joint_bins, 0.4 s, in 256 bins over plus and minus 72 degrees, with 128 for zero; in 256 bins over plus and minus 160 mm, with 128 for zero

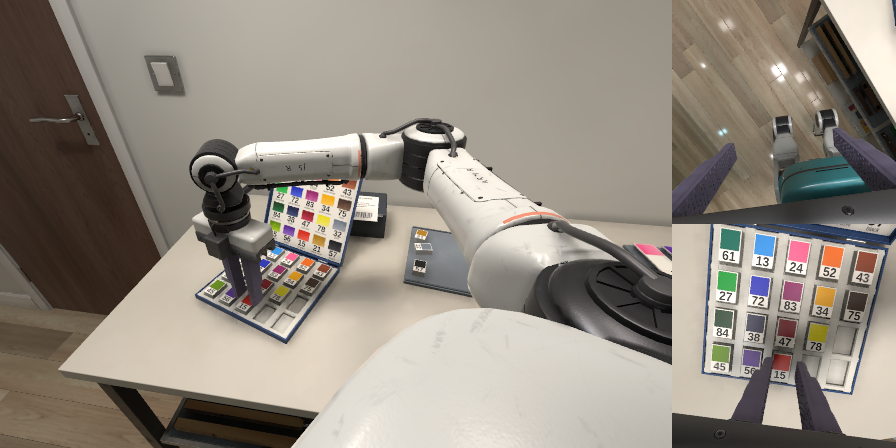R joints 88 55 -90 96 -91 89 124, 482 -299 42, 0 0 -100, -99 -13 0, 30. L joints 138 32 -91 111 -43 98 -98, 288 101 318, 0 0 -100, 0 -100 0, 128. Torso joints 291. Base. Head -55 35. Camera 121 -72 477, 47 -67 -57, -82 -57 0

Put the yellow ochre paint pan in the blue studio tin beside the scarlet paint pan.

132 154 132 144 132 135 119 80 128 128 128 128 128 128 128 255 128 128 128 128 128 128
